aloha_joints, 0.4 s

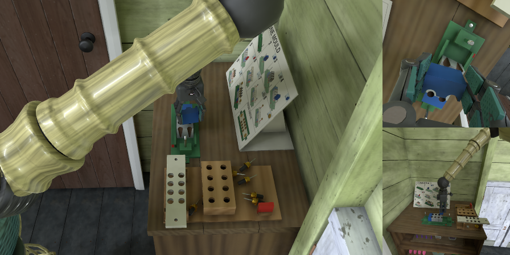R joints 129 42 17 112 -73 -41 13, 661 -368 952, 1 -1 -100, -52 86 -1, 57. Torso joints 768. Base. Camera -162 -662 1852, 63 22 -74, 33 -94 0
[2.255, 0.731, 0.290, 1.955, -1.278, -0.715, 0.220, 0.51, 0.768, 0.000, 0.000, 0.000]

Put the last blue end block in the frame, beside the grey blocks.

[2.264, 0.701, 0.224, 2.024, -1.326, -0.639, 0.460, 0.43, 0.767, 0.000, 0.000, 0.000]
